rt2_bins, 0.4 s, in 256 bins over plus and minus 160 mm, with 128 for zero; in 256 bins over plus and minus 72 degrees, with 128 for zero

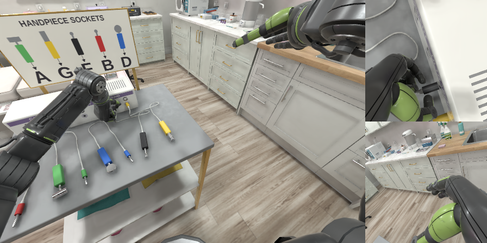R 444 -275 1216, 80 32 -50, 42 -91 8, 96, tips 15 -12 123, 21 106 124, 4 106 125, -13 107 122, -28 104 102. L 667 157 888, 59 -45 -67, 22 -71 67, 12, tips 17 -28 107, 17 -66 108, 7 -44 71, -10 -41 61, -22 -40 57. Base. Camera 103 -20 1306, 70 -17 -69, -23 -97 0

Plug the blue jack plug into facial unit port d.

0 128 128 128 128 128 128 0 128 128 128 128 128 128 128 128 128 128 128 128 128 128 128 110 136 148 130 124 117 225 128 128 128 128 128 128 128 128 129 128 128 130 128 128 130 128 128 128
